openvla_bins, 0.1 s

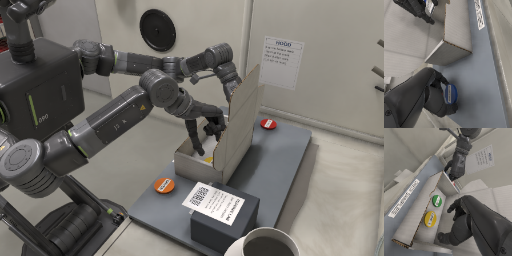R 46 40 823, 32 89 33, 64 -45 62, 36, tips 15 11 125, 15 81 125, 6 43 73, -10 40 65, -21 39 58. L 170 -26 1034, 45 69 57, -12 -58 80, 32, tips 14 -14 125, 15 -77 126, 6 -43 74, -10 -40 66, -21 -39 59. Base. Camera 1542, -1 -81 -59

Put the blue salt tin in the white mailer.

114 130 120 129 123 124 111 128 128 128 128 128 128 128 128 128 128 128 128 128 128 128 128 128 128 128 128 128 41 128 124 127 129 132 127 128 128 127 128 128 127 128 128 127 128 128 128
